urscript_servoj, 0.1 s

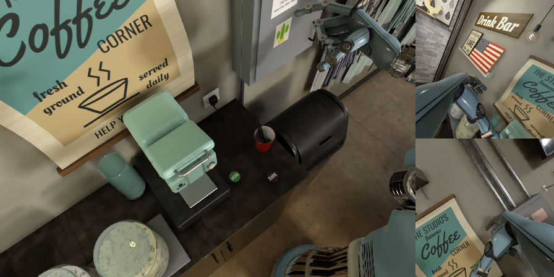R joints 88 129 -30 130 73 -75 131, 348 -374 730, 91 34 -25, 39 -90 20, 73, tips 16 23 127, 16 155 127, 7 69 82, -10 64 76, -21 61 65. L joints 85 76 -5 102 87 -91 101, 437 189 743, 23 -90 -37, -96 -28 7, 108, tips 16 -23 126, 25 -155 127, 7 -155 127, -11 -156 122, -28 -156 103. Torso joints 703. Camera 446 111 1190, 15 -44 -88, -98 -16 -9
servoj([1.5436, 2.2541, -0.5225, 2.2774, 1.2687, -1.3024, 2.2941]) # right
rq_move(84) # right
set_thumb([0.016, 0.023, 0.127]) # right
set_index([0.016, 0.155, 0.127]) # right
set_middle([0.007, 0.069, 0.082]) # right
set_ring([-0.010, 0.064, 0.076]) # right
set_little([-0.021, 0.061, 0.065]) # right
servoj([1.4818, 1.3214, -0.0820, 1.7753, 1.5117, -1.5881, 1.7692]) # left
rq_move(0) # left
set_thumb([0.016, -0.023, 0.126]) # left
set_index([0.025, -0.155, 0.127]) # left
set_middle([0.007, -0.155, 0.127]) # left
set_ring([-0.011, -0.156, 0.122]) # left
set_little([-0.028, -0.156, 0.103]) # left
set_torso([0.703])

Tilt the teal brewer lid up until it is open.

servoj([1.5283, 2.2379, -0.5199, 2.2878, 1.2495, -1.3008, 2.2805]) # right
rq_move(83) # right
set_thumb([0.016, 0.023, 0.126]) # right
set_index([0.017, 0.155, 0.127]) # right
set_middle([0.007, 0.069, 0.081]) # right
set_ring([-0.010, 0.063, 0.073]) # right
set_little([-0.020, 0.060, 0.063]) # right
servoj([1.4808, 1.3206, -0.0825, 1.7742, 1.5108, -1.5872, 1.7679]) # left
